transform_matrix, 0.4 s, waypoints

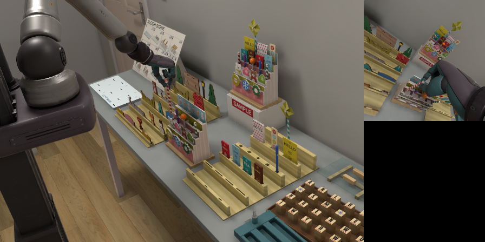R 455 294 268, 6 0 -100, 99 9 6, 0, tips 15 38 124, 16 57 125, 7 44 66, -10 41 59, -22 40 53. Base. Camera 81 -1037 917, 25 82 -51, 92 -36 -13
matrix: -0.092 0.994 0.057 0.455 0.996 0.092 0.003 0.294 -0.002 0.057 -0.998 0.268; gripper: 0.000; thumb: 0.015 0.038 0.124; index: 0.016 0.057 0.125; middle: 0.007 0.044 0.066; ring: -0.010 0.041 0.059; little: -0.022 0.040 0.053
base: 0.000 0.000 0.000

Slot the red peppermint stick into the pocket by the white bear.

matrix: -0.092 0.994 0.061 0.460 0.996 0.092 0.005 0.296 0.000 0.062 -0.998 0.233; thumb: 0.016 0.044 0.123; index: 0.017 0.051 0.124; middle: 0.006 0.044 0.066; little: -0.021 0.040 0.053
